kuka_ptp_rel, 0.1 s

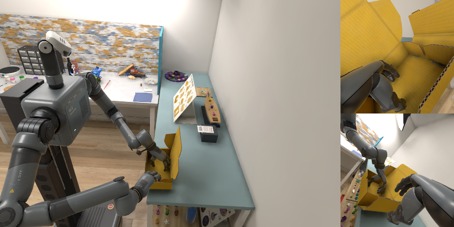R joints 1 63 -14 116 113 -40 -62, 501 -189 1012, 26 45 -85, 36 78 52, 54, tips 17 11 123, 27 82 124, 6 82 125, -16 82 121. L joints 17 24 -50 100 1 -64 49, 530 38 878, 1 -1 -100, -98 21 -1, 58, tips 15 -11 123, 27 -85 125, 6 -84 124, -16 -87 121. Torso joints 775. Base. Camera 576 -792 1838, -1 83 -56, 100 5 7

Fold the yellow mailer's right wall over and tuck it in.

R: PTP_REL {A1 -3.94, A2 -2.05, A3 3.53, A4 -0.08, A5 2.45, A6 0.56, A7 -2.88}
R: GRIP(53.8)
L: GRIP(61.1)
